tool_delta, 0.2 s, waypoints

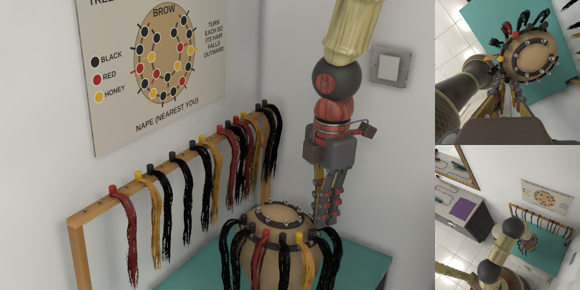R 201 551 795, 0 100 0, -41 0 91, 12. Base. Camera 1543, 0 45 89, 100 0 0

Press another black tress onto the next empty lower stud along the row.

R499500502500500501488 B500499500
